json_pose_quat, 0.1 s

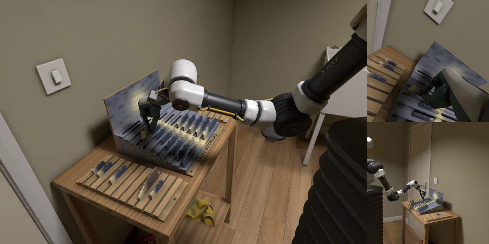R 516 -415 971, 12 -5 -99, 79 -60 13, 0, tips 15 40 124, 16 56 125, 6 45 65, -10 41 58, -22 41 52. Base. Camera 416 215 1354, -1 -86 -52, -100 5 -6
{"arm": {"position": [0.516, -0.415, 0.971], "rotation": [0.050, 0.893, 0.446, 0.042], "gripper": 0.000, "thumb": [0.015, 0.040, 0.124], "index": [0.016, 0.056, 0.125], "middle": [0.006, 0.045, 0.065], "ring": [-0.010, 0.041, 0.058], "little": [-0.022, 0.041, 0.052]}, "base": [0.000, 0.000, 0.000]}

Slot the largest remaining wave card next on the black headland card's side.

{"arm": {"position": [0.484, -0.466, 0.974], "rotation": [0.056, 0.898, 0.435, 0.027], "thumb": [0.016, 0.047, 0.122], "index": [0.017, 0.049, 0.123], "ring": [-0.011, 0.042, 0.057], "little": [-0.021, 0.041, 0.052]}}
